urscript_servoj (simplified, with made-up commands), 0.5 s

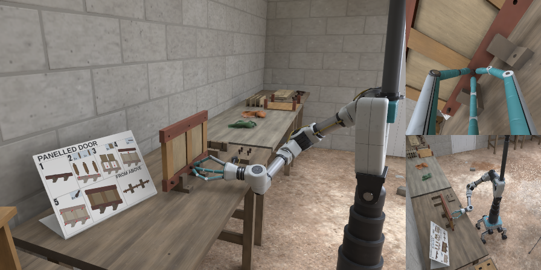R joints 58 12 -103 82 -41 -68 -67, 707 152 895, 97 23 -2, -2 0 -100, 17, tips 0 -16 198, 12 7 198, -13 8 199. Torso joints 328. Base. Camera -80 1221 1439, 55 -79 -28, -82 -57 0
servoj([1.0198, 0.2143, -1.7965, 1.4328, -0.7165, -1.1950, -1.1610])
rq_move(231)
set_thumb([0.000, -0.016, 0.198])
set_index([0.012, 0.007, 0.198])
set_middle([-0.013, 0.008, 0.199])
set_torso([0.328])
set_base([0.000, 0.000, 0.0000])

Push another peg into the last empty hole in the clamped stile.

servoj([1.1208, 0.4737, -1.7209, 1.9177, -0.2381, -1.2585, -1.4819])
rq_move(219)
set_thumb([0.000, -0.019, 0.199])
set_index([0.017, 0.009, 0.200])
set_middle([-0.017, 0.010, 0.200])
set_base([0.000, 0.000, 0.0001])
